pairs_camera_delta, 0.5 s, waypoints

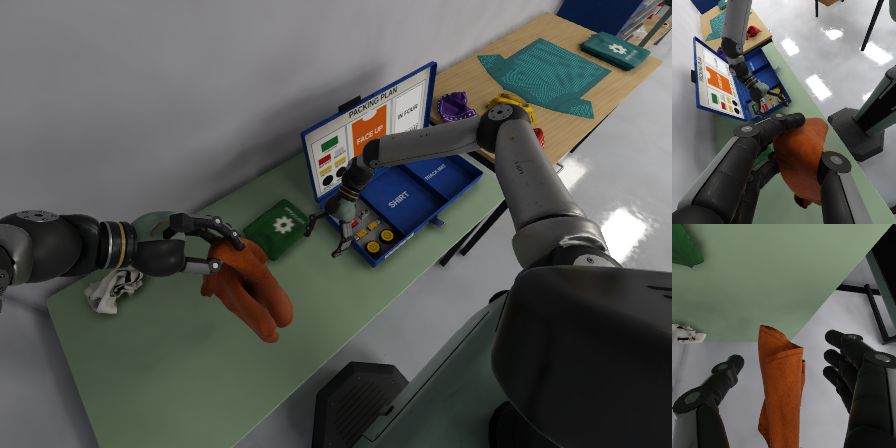R -37 52 891, -45 86 24, 82 50 -27, 90, tips 0 -55 146, 23 53 147, 0 53 147, -23 53 147. L -179 32 507, 62 3 78, 20 96 -20, 0, tips 0 2 142, 23 12 140, 0 -10 150, -23 11 140. Base. Camera 1053, 3 -52 -85

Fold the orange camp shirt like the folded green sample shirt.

R: position x=+3 y=-2 z=+5 rotation rx=-2.6 ry=-2.9 rz=-2.9 grip=+2 thumb thumb_x=+0 thumb_y=-1 thumb_z=-1 index index_x=+0 index_y=+2 index_z=+0 middle middle_x=+0 middle_y=+1 middle_z=+0 ring ring_x=+0 ring_y=+1 ring_z=+0 | L: position x=+19 y=+2 z=+5 rotation rx=-0.4 ry=+6.0 rz=+9.7 thumb thumb_x=+0 thumb_y=-16 thumb_z=-10 index index_x=+0 index_y=+1 index_z=+0 middle middle_x=+0 middle_y=+24 middle_z=-11 ring ring_x=+0 ring_y=+1 ring_z=-1 | base forward=+0 left=+0 turn_left=+0.0
